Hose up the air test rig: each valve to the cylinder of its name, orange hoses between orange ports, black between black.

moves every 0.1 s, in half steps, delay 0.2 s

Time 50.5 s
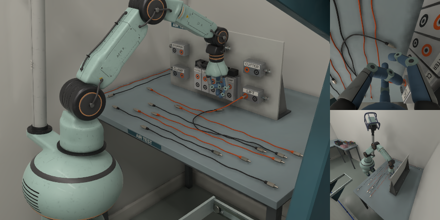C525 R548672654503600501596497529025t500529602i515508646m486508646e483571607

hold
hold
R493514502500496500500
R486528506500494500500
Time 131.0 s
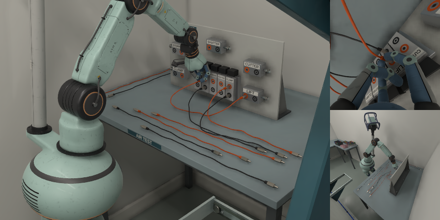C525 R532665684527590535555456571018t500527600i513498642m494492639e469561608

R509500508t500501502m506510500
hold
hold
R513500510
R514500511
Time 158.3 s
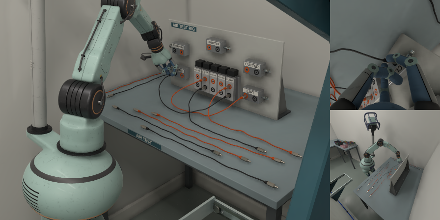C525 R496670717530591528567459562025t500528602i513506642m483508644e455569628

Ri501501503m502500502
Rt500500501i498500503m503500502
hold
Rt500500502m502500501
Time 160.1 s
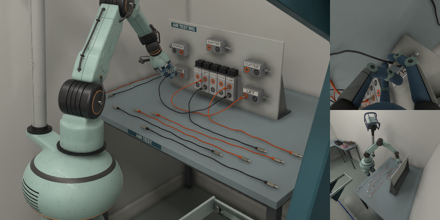C525 R495672714532590530565456562015t500528602i508505644m492505644e455568626

Rm511494493
Ri489495494
hold
hold
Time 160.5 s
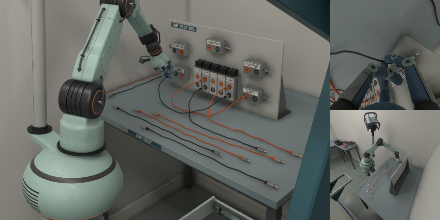C525 R495672715532590530565456562014t500528602i507502643m492502643e455568626

hold
R500498503
R503496506t500500498
R507496510t500499497i489496493
R512498511i484497490m512497493
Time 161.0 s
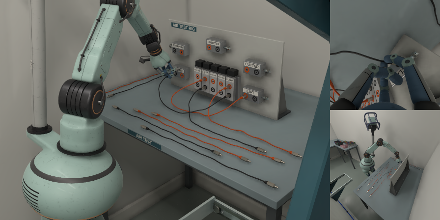C525 R495672715532590530565456562013t500528602i507500643m492501643e455568626

R513500512i483500490m518500490
R514500514i484502492m517503491
R517500514t500500501i485504494m517505493
R520500517m515506494
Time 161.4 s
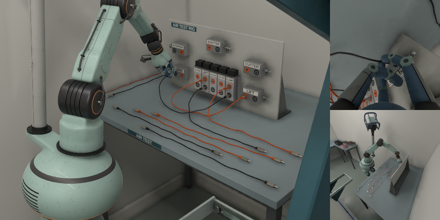C525 R497672717531590530565457562015t500527599i507494640m492494640e456570628

R522500521t500501502i486507496m515507496
R519502518t500501502i484506493m518506493
R517500517
hold
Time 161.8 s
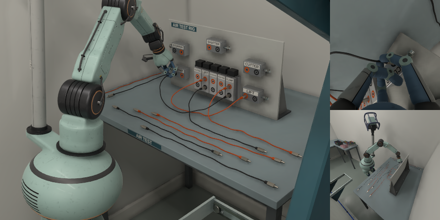C525 R498672718531590530565457563019t500528602i507490638m492490638e457571629

R513500512
hold
R512500511
R504500504
R496500496
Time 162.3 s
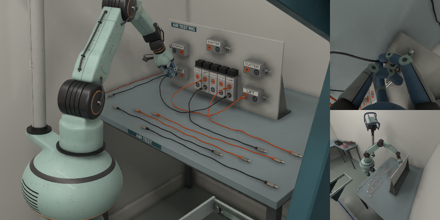C525 R499672719531590530565457562021t500529602i507489637m493489638e457572629

R491500492
R490500490
R490498493i482503491m518503491
R491498495i481500489m519500489
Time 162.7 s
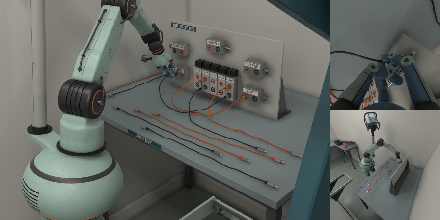C525 R497672717532590530565456562013t500529602i508497641m493497641e456569627

R494500494t500499498i483499491m517500491
Rt500499497m517499490
R497498497
Rt500500499
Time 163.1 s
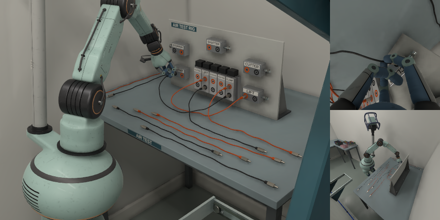C525 R496672716532590531565456562012t500528600i507501642m493501643e455568627

Ri504506503m496505503
Rt500500501i508507504m492507504
Rt500500502i510509505m489510505
Ri509508504m490509504
Rt500501502i503503501m497503501
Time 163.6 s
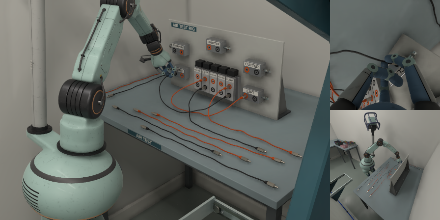C525 R495671716532590530565456562020t500528600i511506645m488506645e455568627

Ri500499500m501499500
Rt500500498i498498499m503497499
hold
hold
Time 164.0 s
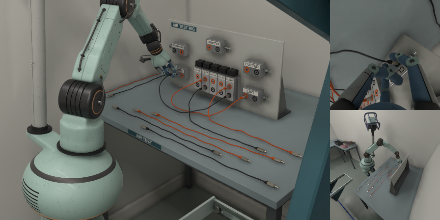C525 R496671716532590530565456562027t500528601i516509647m484509647e455568627

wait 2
R496488496t500500501
R491474486
R489464473t500500502
R492462459t500500502
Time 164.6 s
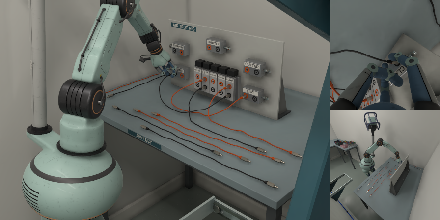C525 R495670715532590530565456562026t500528600i515509647m485509647e454566625

R501464441
R514466425
R528472413499506501500
R536478410497512503500
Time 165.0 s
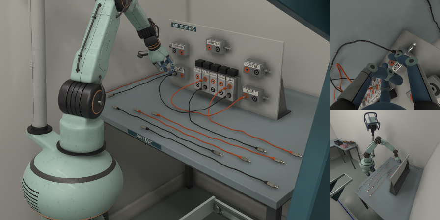C525 R494662704532590531565456562026t500528602i515509647m485509647e452557614

R542484410494518503500
R548486413494524506500
R552488411494526506500
R553492415494528506500
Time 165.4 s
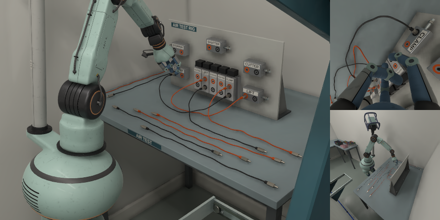C525 R503657684533591526572458556026t500528602i515509647m485509647e453550602

R556494415494530506500
R559494415496532507500
R559496415496534507500
R560498417496534507500
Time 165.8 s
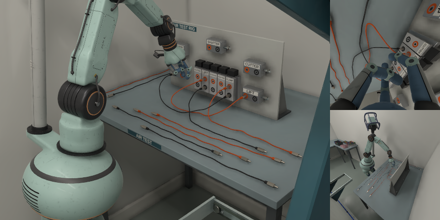C525 R515655665533593516584464540026t500528602i515509647m485509647e454548595

R562498421497534509500
R562498421497536509500
R563500419497536509500
R563502422497536509500
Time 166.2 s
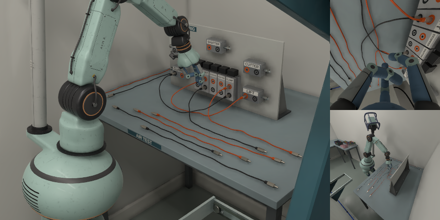C525 R528655647529596506594470517026t500528602i515509647m485509647e458548592

R565502424497536509500
R565502424500534508500
R562504424500534508500
R566504422500536508500
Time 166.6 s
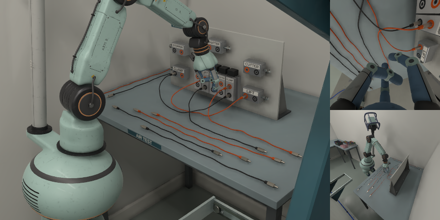C525 R542655629522597498597478491026t500528602i515509647m485509647e466551590

R568506423502534507500
R568508421502534507500
R566508422502534507500
R569510422503532506500
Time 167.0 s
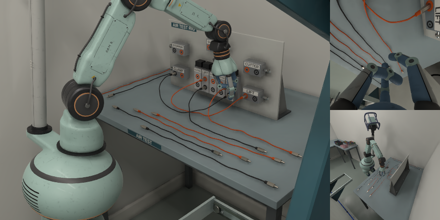C525 R557656612515599495593484466026t500528602i515509647m485509647e477556587

R569512422503530506500
R570512421503530506500
R569514422504528504500
R565518426504524504500
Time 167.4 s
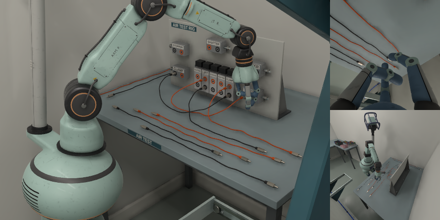C525 R572659595507600494582491443026t500528602i515509647m485509647e490565582

R566520428504522504500
R565522429503520503500
R558526436501514501500
R550528445
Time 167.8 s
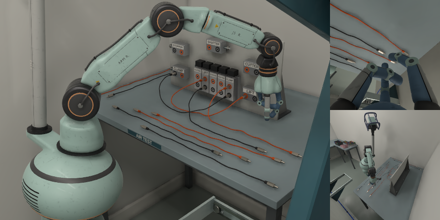C525 R587662579503600497570496429026t500528602i515509647m485509647e503578574

R540530455
R530530465
R521530478
R511526488
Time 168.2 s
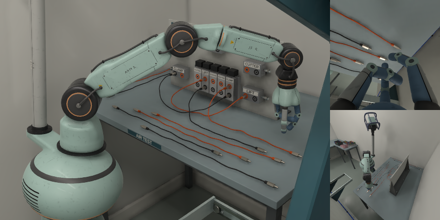C525 R597669567502600497567497426026t500528602i515509647m485509647e511591568

R504514496
hold
hold
hold
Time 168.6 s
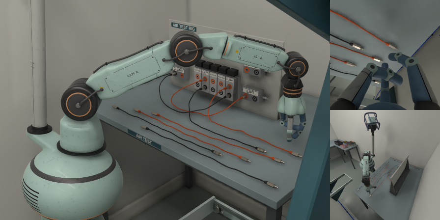C525 R599673565502600497567497426026t500528602i515509647m485509647e513594568

R504514507
R509530514500498500500
R510542515500496500500
R509546514
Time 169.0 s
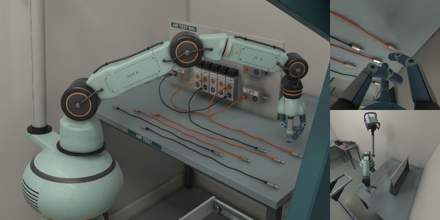C525 R600676566502600497568497427026t500528602i515509647m485509647e514596568

R504544510501498499500
R503540506
R503530503
R501522501
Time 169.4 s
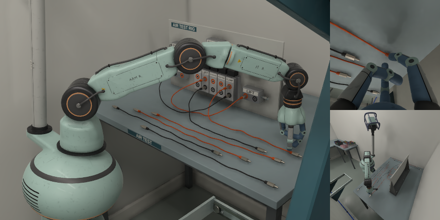C525 R601686569502600498569497428026t500528602i515509647m485509647e516602569

R500516500
R500510500
hold
hold
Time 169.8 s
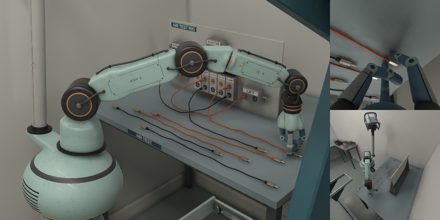C525 R601690569503600498569497428026t500528602i515509647m485509647e516603569

hold
Rm500500499
Ri494497500m499501499
Ri488493494m506497500
Ri495497499m511494494
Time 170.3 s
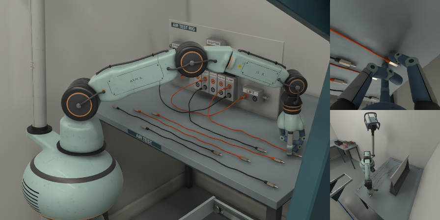C525 R601690569503600498569497428025t500528602i515509647m485509646e516603569

Ri488493493m511493494
Ri488494492m512493493
Ri488495492m512494492
Rt500500499m513496492
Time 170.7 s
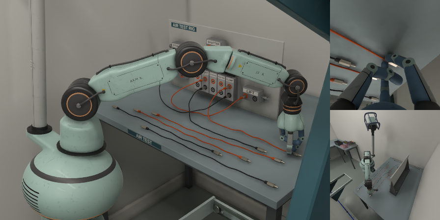C525 R601690569503600498569497428015t500528602i508502644m490503644e516603569

Ri489499494m513498493
Rm512499494
hold
hold
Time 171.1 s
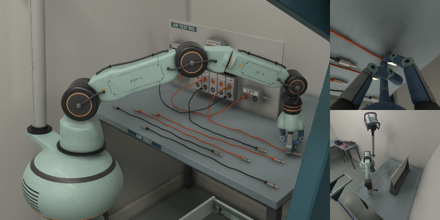C525 R601690569503600498569497428015t500528601i508500643m491502643e516603569

hold
hold
R501502499506500506500
R503502497513500512500
R504504496517500517500
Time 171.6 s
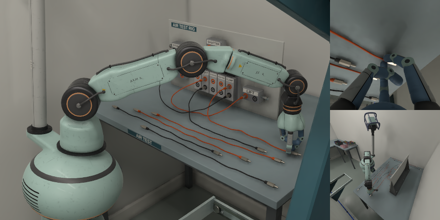C525 R601690569502600498569497428015t500528601i508500643m491502643e517605568

R503504497516500515500
R499504499510500510500
R497500500
R493490502
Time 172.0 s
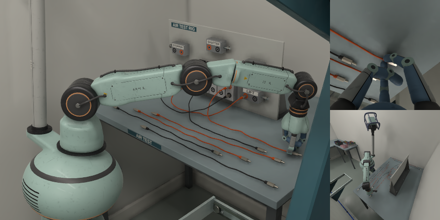C525 R602690569491599509569513428014t500528601i508500643m491502643e521623563

R489480500
R483470500
R479464499
R476460499
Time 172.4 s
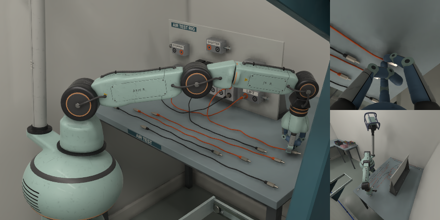C525 R600687569491599510568514428014t500528601i508500643m491502643e519613564

R477462501
R486476500
hold
hold
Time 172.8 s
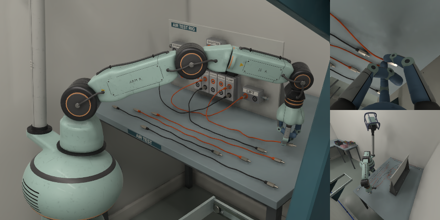C525 R595679569491599510568513428014t500528601i508500643m491502643e515601565

hold
R474496498500496500500
R446494496500492500500
R422490495499488499500
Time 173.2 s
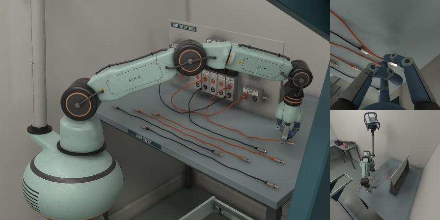C525 R594679569491599510569514429014t500528601i508500643m491502643e514597565

R414488498499484499500
R408486504497482500500
R400486509497480500500
R397482518497478500500
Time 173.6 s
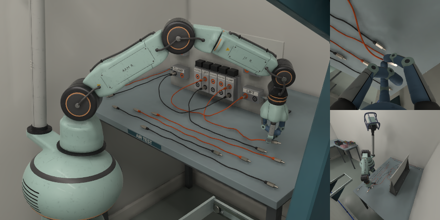C525 R577676568491599508576512436014t500528601i508500643m491502643e502576568

R402480528499476499500
R406482537497476497500
R409480546496476499500
R414478556499474499500
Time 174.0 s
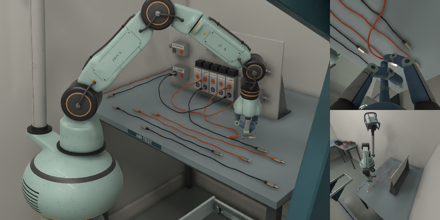C525 R555673572493600505586509450014t500528601i508500643m491502643e486560573

R421480563499474499500
R425480570499472499500
R430480574499472499500
R434482578500472497500
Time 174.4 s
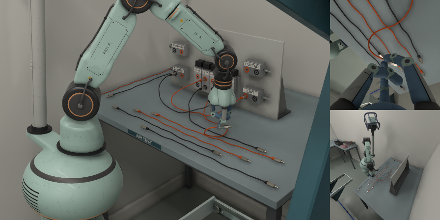C525 R537668584495600502594506467014t500528601i508500643m491502643e471551578

R437482583500472497500
R443484586501470499500
R447486587501470499500
R451486592500472497500
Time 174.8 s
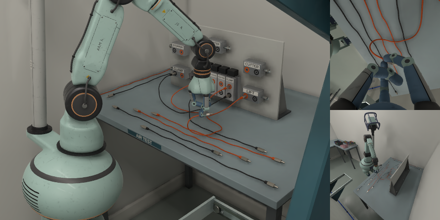C525 R522664602497600500599503489014t500528601i508500643m491502643e459546582

R453488593501472496500
R458490593503472497500
R461490593503474497500
R463492597503474497500
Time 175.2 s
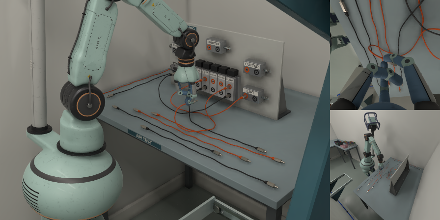C525 R511661622501600499599499511014t500528601i508500643m491502643e454545585

R464494598503474497500
R468496600503474497500
R471498600501476499500
R474500600501478499500
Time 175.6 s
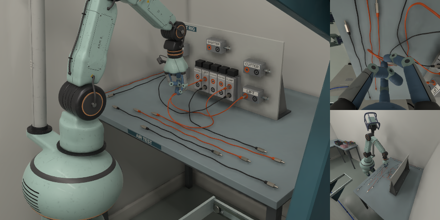C525 R503660643503600501595497531014t500528601i508500643m492502643e454547592

R477502600503480497500
R478506601504480498500
R481508601504482498500
R485512602503486497500
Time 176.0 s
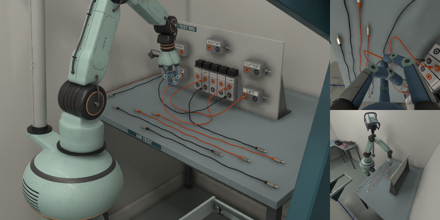C525 R497660665505600502588495546014t500528601i508500643m492502643e456552603

R489516598501490499500
R494520596
R501524589503498500500
R506528578
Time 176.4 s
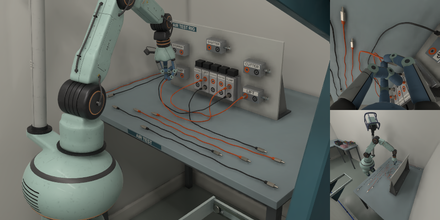C525 R494663687506600503583494555014t500528601i508500643m492502643e458562617

R509528563
R512528548
R514528535
R513522524
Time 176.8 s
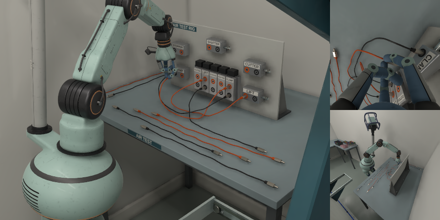C525 R495668703506600503583493555014t500528601i508500643m492502643e461573628

R512516514
R507510507
hold
hold
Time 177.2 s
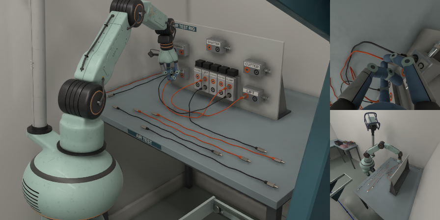C525 R498673708506600504583493555014t500528601i508500643m492502643e463578632

hold
R507496498t500500498
R514492497501498499500t500500499
R518490495501496499500
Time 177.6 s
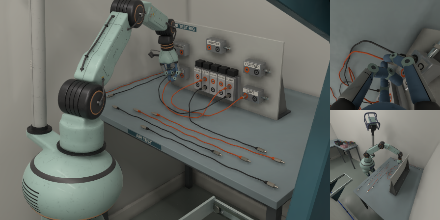C525 R498673708506600504583493555014t500528601i508500643m492502643e463578632

R517490494500496500500t500500501
R513494498
R510500501t500500502
R507506501
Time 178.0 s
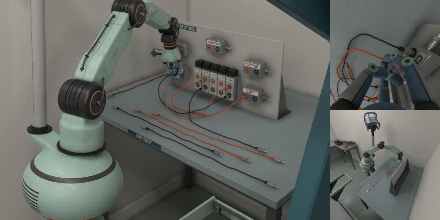C525 R502671707506600505582492557014t500528601i508500643m492502643e464578631

R508506500
R508506500
R508506500
R507504501
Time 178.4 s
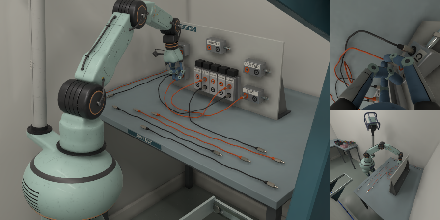C525 R504672708506600505582492557014t500528602i508500643m492502643e465579631

R507502504
R506498506503500497500
R504496507503500494500
R503494506504500493500
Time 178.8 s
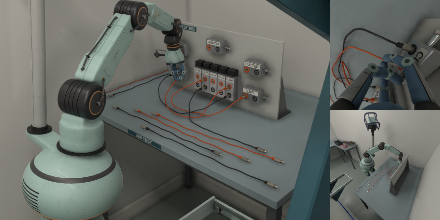C525 R505673708507600505582491557014t500528602i508498643m491501642e466580632

R503492506507500490500
R502490504510500487500
R499490504510500487500
R500490506508500488500
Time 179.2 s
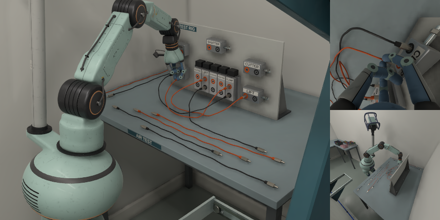C525 R505672708514599509581483557015t500528602i508497642m491499642e464576630

R502492504508500488500
R502494504507500493500
hold
hold
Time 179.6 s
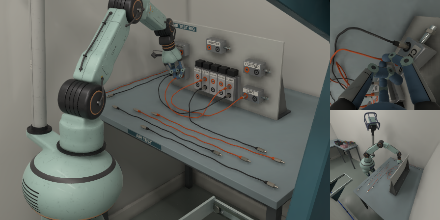C525 R505670709521597514579475555015t500528602i508496642m491499642e461573628

hold
R503498503505500491500
R504498504510500484500
R503498506514500483500
